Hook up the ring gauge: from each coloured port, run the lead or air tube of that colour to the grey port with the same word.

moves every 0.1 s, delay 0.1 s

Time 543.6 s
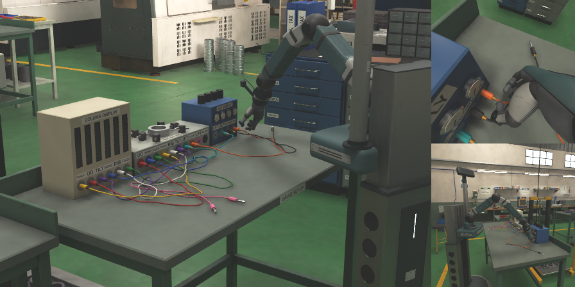C517 R530682916438577485547552571014t518527607i517568608m506543574e588572846

R509476475501495499500
R489483467502490499500
R472492464503486499500
R463498463503485500500
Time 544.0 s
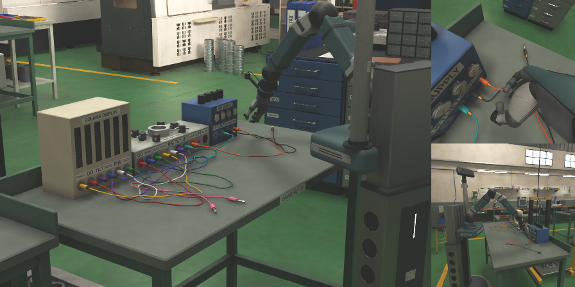C517 R531673905441578481540549577014t518526607i517568608m506543574e593561837

R461501462503485500500
R462501460503485500500
R463501458504485501500
R465501457504485501500
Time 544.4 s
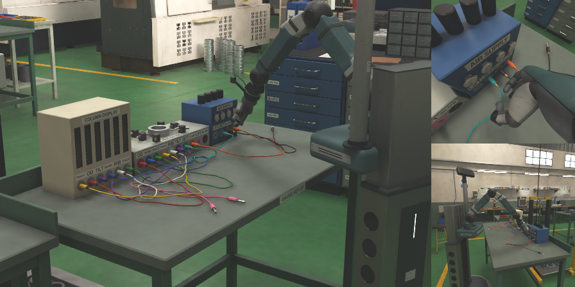C517 R516673888446579472522545587014t518526607i517568608m506543574e587560831

R467501456504485501500
R468500455504485501500
R470501453503485501500
R472501452503485501500
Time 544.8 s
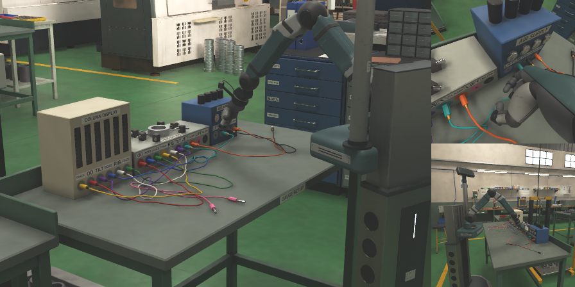C517 R502673869452581466501539592014t518526607i517568608m506543574e582559824

R474501451503485501500
R475500450504485502500
R478501449504485502500
R480501448503485501500
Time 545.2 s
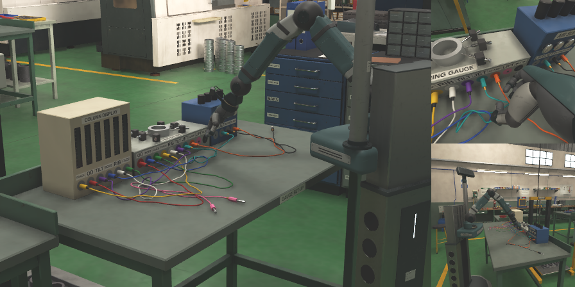C517 R492674848459582460479534592014t518526607i517568608m506543574e577559816

R482501447503485501500
R484501447503485502500
R487501446504485503500
R489501446503485502500
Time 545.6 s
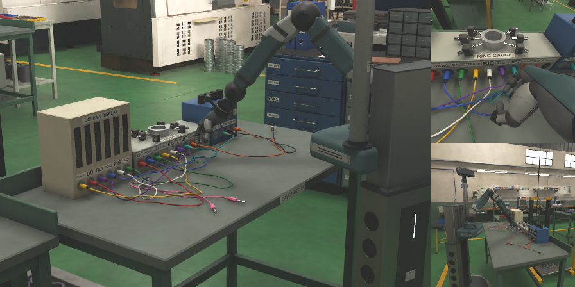C517 R485675826467584456458528586014t518526607i517568608m506543574e574559808

R490500445503485502500
R492501445503485502500
R495501445503485503500
R498501444503485503500
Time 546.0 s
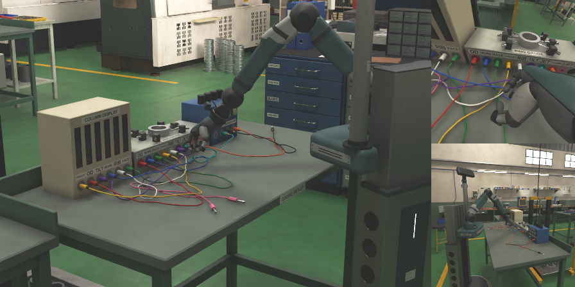C517 R481675804474585454439522576014t518526607i517568608m506543574e572558799

R499501443503485503500
R501501444503485503500
R504501445503486503500
R506501445503485503500
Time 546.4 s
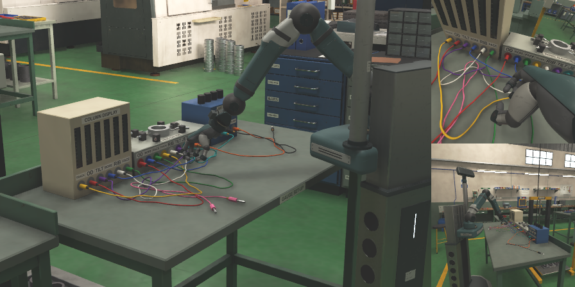C517 R482676780481587454423516561014t518526607i517568608m506543574e571558790

R508501444503485503500
R511501444503485503500
R513501446502485504500
R515501446502486504500
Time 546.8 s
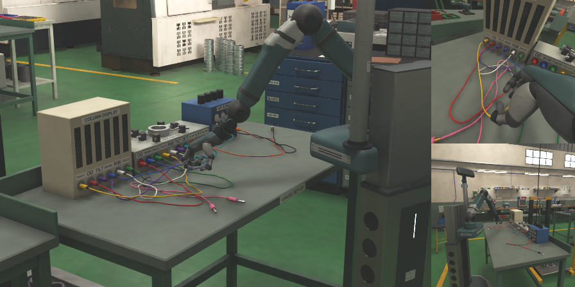C517 R486676757487588455410509543014t518526607i517568608m506543574e572558781

R517501447502485503500
R519502448503485503500
R520508452502486504500
R518515458501488504500
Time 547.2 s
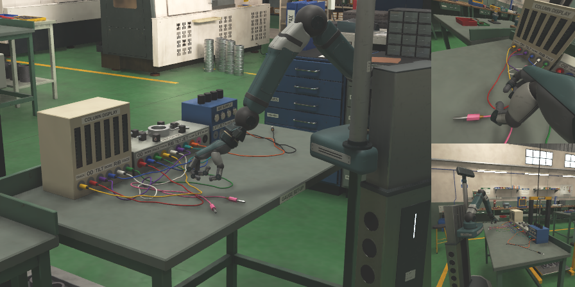C517 R493677736492590456403503523014t518526607i517568608m506543574e573558772

R512522472501493502500
R506525487500497501500
R503517495
hold
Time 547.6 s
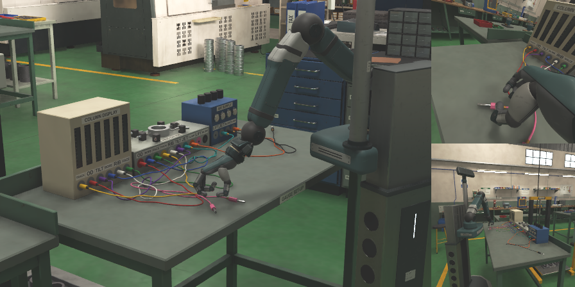C517 R497687726494590457401499513014t518526607i517568608m506543574e570564765

R501500499500500500500
hold
R500501500
R500509501
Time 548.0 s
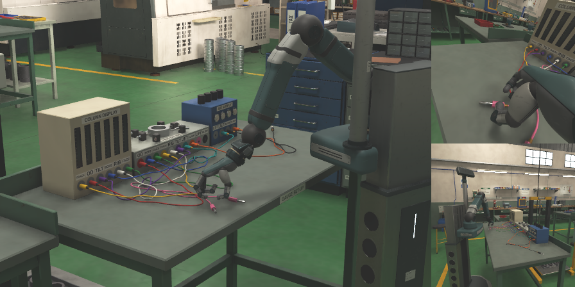C517 R497687726494590456401499513014t518526607i517568608m506543574e569565765

R500517501500500499500
R500520501
R500517500
R500510501500500500500
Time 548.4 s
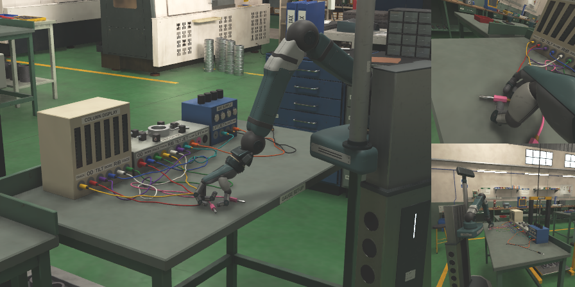C517 R497694726495590457401500513014t518526607i517568608m506543574e566569763

hold
hold
Rt499499500
Rt499505500i500495500
R501502500
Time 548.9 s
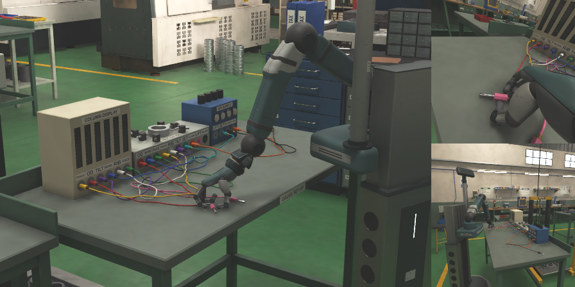C517 R497695726494590457401500513014t518526606i517568607m506543574e565570763

hold
Ri500495500
hold
Rt499502500i500495500
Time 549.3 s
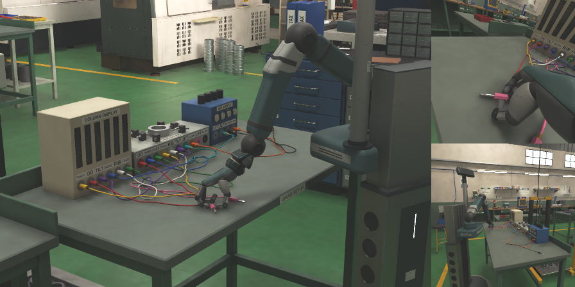C517 R498695726494590457401500513006t518531606i518562608m506543574e565570763

Rt499502500i500495500
Rt500503500
Rt500503498i501497498
Rt501513493i502489492m500500498
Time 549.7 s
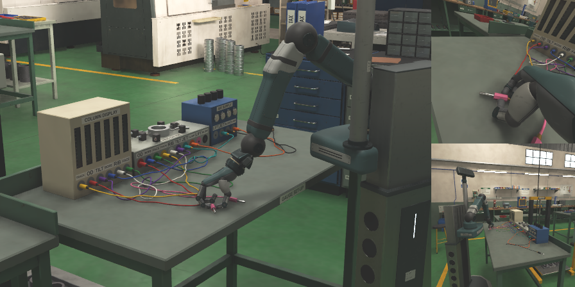C517 R497695726494590457401500513003t518532606i518558608m506543574e565570763

Rt502521487i504481486m500500497
Rt502522487i504480487m500500497
Rt502523486i504480487m500500497
Rt502521488i504482489m500500497
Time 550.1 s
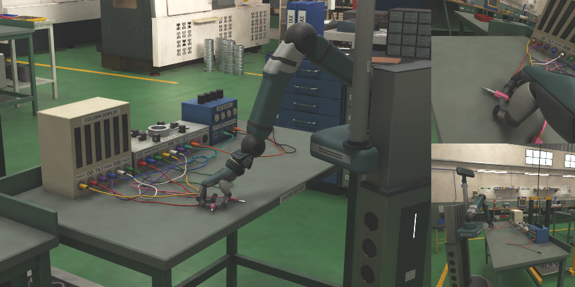C517 R498696726495590457401500513000t519534605i519556606m506543571e565571763

Rt502523485i504479486m500500497
Rm500500497
Rm500500497
R500499500m500500497
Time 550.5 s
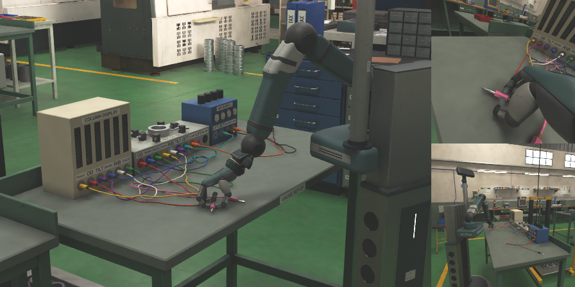C517 R498696726495590457401500513000t519535606i519556607m507543567e565570763

R501487497500499500500
R503473494t502521486i504480486m500501498
R507463495500499500500t501518489i503483489m500501498
R510459499500499500500t501514492i503487492m500500497
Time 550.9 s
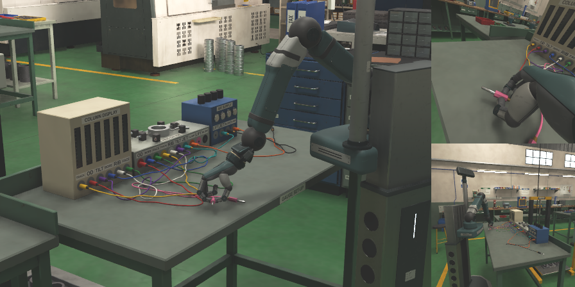C517 R498688725495590457401500512000t519535606i519556607m507544564e568566764

R512458504t500510495i502490495m500501498
R514459508t500511493i502489494
R516460511500501500500t501514491i503487492
R516461513t501517489i502485490
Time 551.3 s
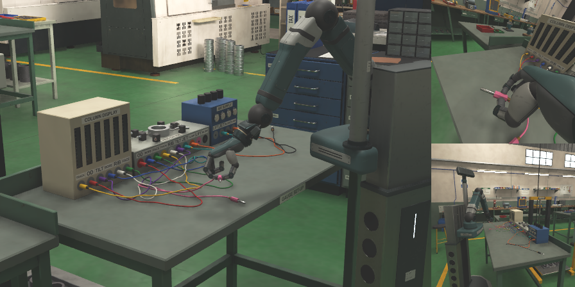C517 R504670727495590457401500512001t519534606i519556607m507545562e581554769

R516461514500502499500t502519488i504483489m500500501
R514462516500503499500t502521486i504481487
R506468525498508497500t502523484i505479485
R497478535496514494500
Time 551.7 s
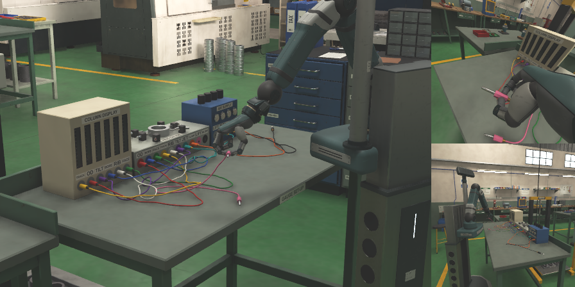C517 R510654734494590456401501516001t519535606i519556607m506545562e596544776

R487493543494519492500
R480506547493522492500
R478513549492523492500
R479514551492524493500
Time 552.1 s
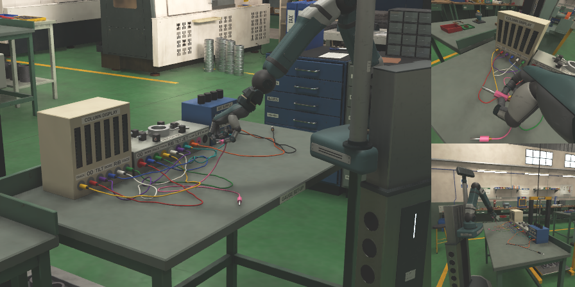C517 R504652751490586450411514543001t519535606i519556607m506545563e599542782

R482514553492524493500
R484514553492523494500
R486514554492523494500
R488513555492524494500
